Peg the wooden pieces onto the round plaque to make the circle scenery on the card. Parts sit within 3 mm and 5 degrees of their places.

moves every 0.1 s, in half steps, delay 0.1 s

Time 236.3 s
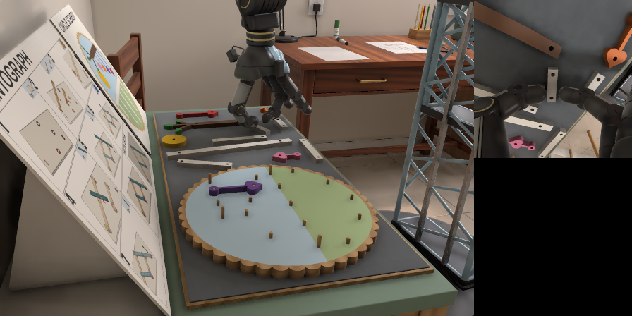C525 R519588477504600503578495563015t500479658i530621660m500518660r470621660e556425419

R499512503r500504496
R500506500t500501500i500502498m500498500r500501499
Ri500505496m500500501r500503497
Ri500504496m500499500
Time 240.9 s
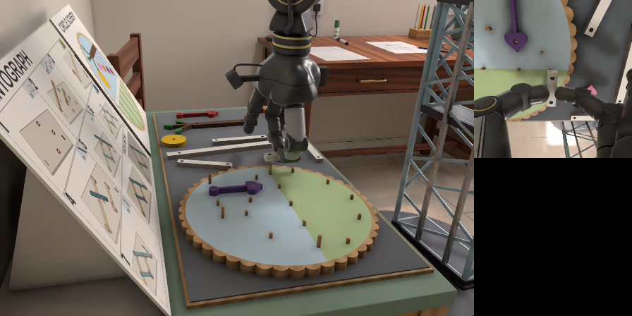C525 R526580419499600504477496597007t500483658i530611668m500512660r470611668e605428397

R502500499500498500500
R503502498
R505504497
R504508500
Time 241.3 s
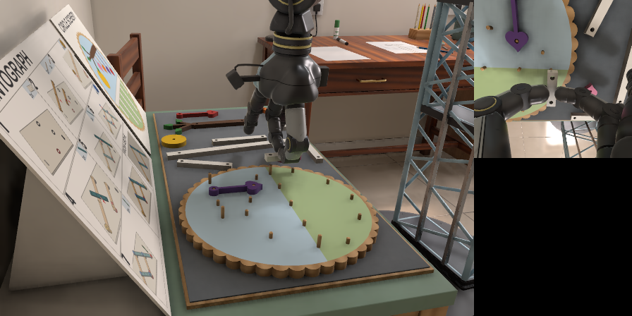C525 R527580419499600504476496597007t500483658i530611668m500513660r470611668e606428397

R501510502
R500512500
R500512500e546562493
R500512500e551564492
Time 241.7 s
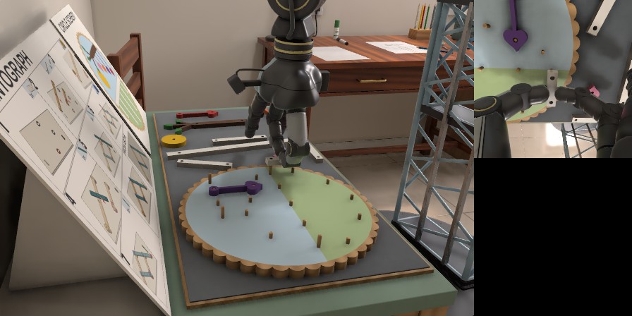C525 R527582419499600504476496597007t500483658i530611668m500513660r470611668e605429397

R502512499
R497510499497500499500
R499512503
R503510501
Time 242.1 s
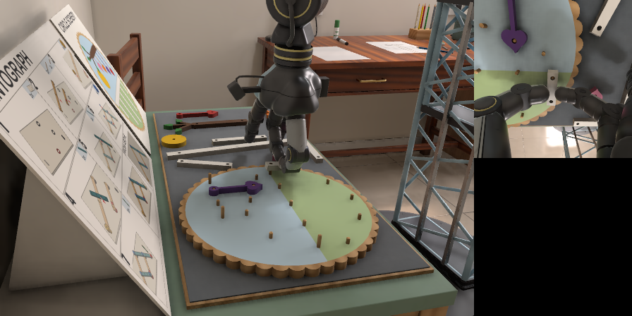C525 R527584419499600504476496597007t500483658i530611668m500513660r470611668e611438396

R500510500
R498506501
hold
R500500500
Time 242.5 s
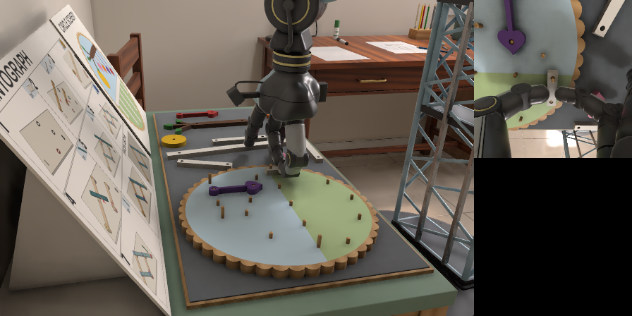C525 R527586419499600504476496597007t500483658i530611668m500513660r470611668e610439396

hold
hold
Rm500498499
Rt500501500m500499500
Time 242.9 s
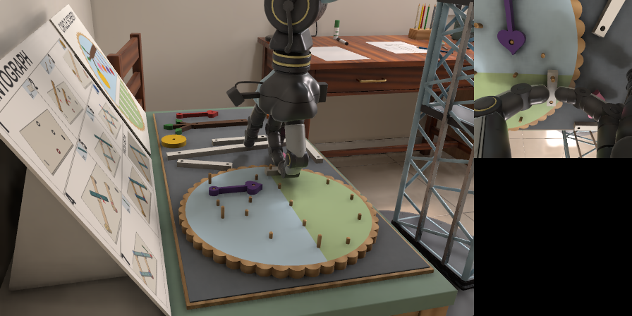C525 R527586419499600504476496597007t500483658i530611668m500513660r470611668e610440396

Rt500499500m500501500
hold
Rt500498500
Rt500498500i500506496m500504500r500506496
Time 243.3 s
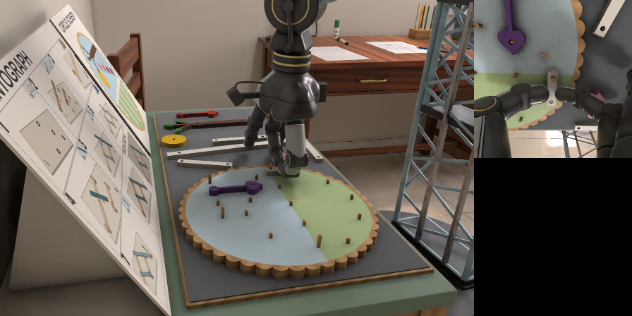C525 R527586419499600503476496597007t500482658i530611668m500513660r470611668e610440396

Rt500499500i500510493m500503500r500510493
Ri500511492r500511492
Rt500502500i500509492m500499500r500509492
R501486502i500505495m500498499r500505495
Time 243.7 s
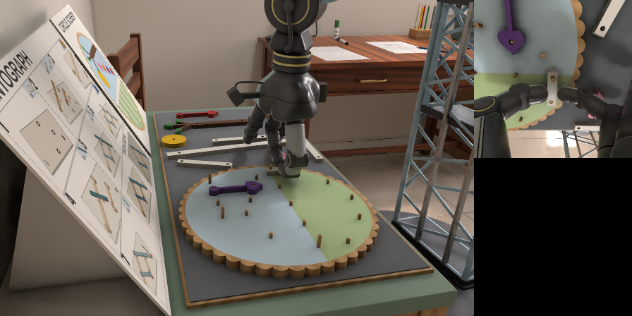C525 R527586419499600504476496597012t500481658i530619662m500516660r470619662e610440396

R498466505t500503499i500500499m500497498r500500499
R490442519496498505500t500502500i500502498m500498500r500502498
R482426538488498511500t500501499i500500501m500498499r500500501e505446497
R472426557483500519500i500497503r500497503e500458500
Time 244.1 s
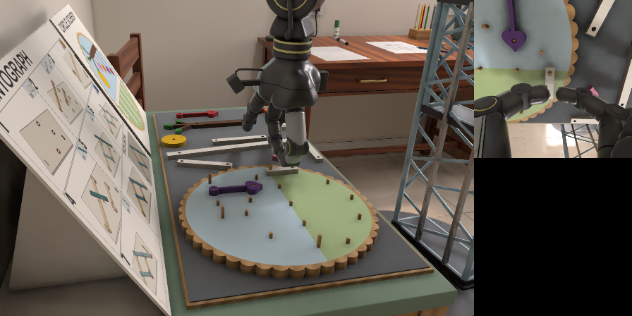C525 R526580421498600502476497597007t500483658i530622659m500514659r470622659e611434396

R466438571479500523500t500499500i500501499m500501500r500501499e494478501
R459450582481498524500t500501500i500499501m500498500r500499501e485504502
R450458592485498522500i500496503r500496503
R446470596493500516500i500493506r500493506
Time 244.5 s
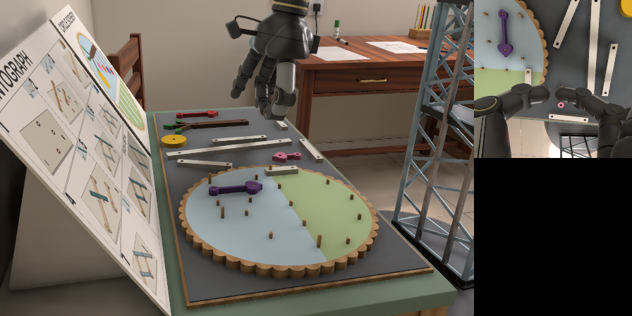C525 R519566435483598489475507596007t500483657i530623658m500513659r470623659e610429396

R444478600501502511500t500500501i500503498m500501501r500503498
R443486603506500506500m500502501
R444490605505500504500
R443500603506500503500
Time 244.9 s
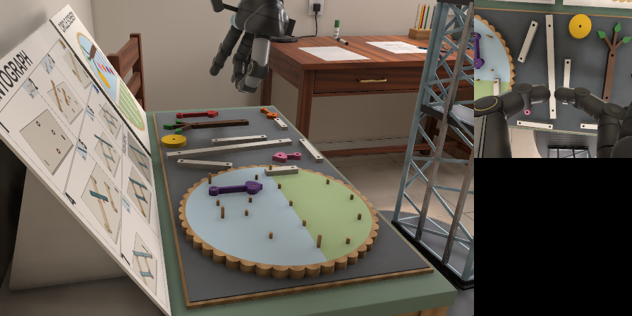C525 R506560455474596487474506596005t500484658i530622659m500512660r470622659e598435398

R442506601506502503500
R444516600510502497500
R443522598512500489500
R445532590513500479500e407540554
